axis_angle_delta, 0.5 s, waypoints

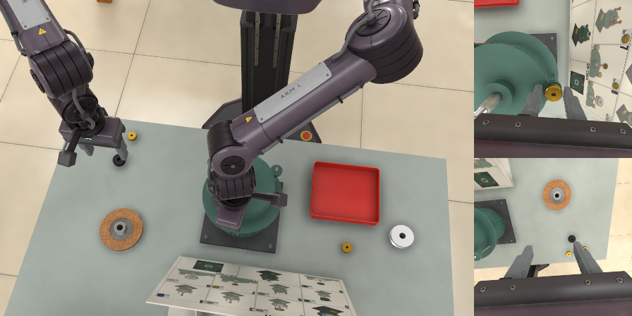R 469 -285 310, 0 0 -100, 1 -100 0, 65. L 542 7 230, 0 1 -100, 99 -11 0, 34. Base. Camera 842 75 1178, -42 -8 -90, -16 99 -2

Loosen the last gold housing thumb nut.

right position: 0.0 0.0 0.0
left position: 0.0 0.0 0.0; rotation: 0.00 0.00 -1.00 63.5
base: 0.0 0.0 0.0
